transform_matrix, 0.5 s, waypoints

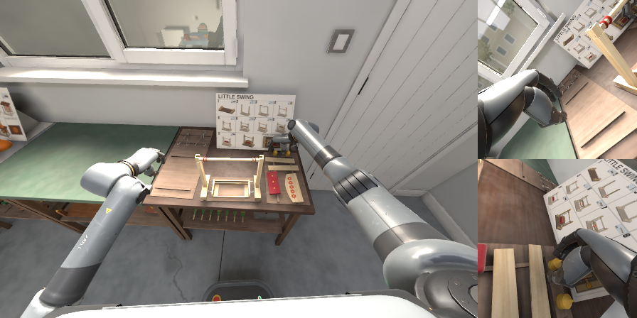R 730 -228 803, 2 3 -100, 68 73 3, 34, tips 17 21 123, 26 72 124, 6 72 125, -13 40 67. L 531 292 943, 37 8 -92, -90 25 -34, 30, tips 17 -23 124, 26 -70 125, 6 -70 125, -13 -40 66. Base. Camera 129 -3 1417, 67 -3 -74, -4 -100 0
right matrix: -0.728 0.685 0.022 0.730 0.685 0.728 0.025 -0.228 0.001 0.033 -0.999 0.803; gripper: 0.034; thumb: 0.017 0.021 0.123; index: 0.026 0.072 0.124; middle: 0.006 0.072 0.125; ring: -0.013 0.040 0.067
left matrix: -0.207 -0.905 0.372 0.531 -0.963 0.255 0.084 0.292 -0.171 -0.341 -0.924 0.943; gripper: 0.030; thumb: 0.017 -0.023 0.124; index: 0.026 -0.070 0.125; middle: 0.006 -0.070 0.125; ring: -0.013 -0.040 0.066
base: 0.000 0.000 0.000

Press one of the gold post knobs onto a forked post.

right matrix: -0.729 0.684 0.023 0.730 0.685 0.729 0.024 -0.228 -0.001 0.033 -0.999 0.794; gripper: 0.035; index: 0.026 0.073 0.124
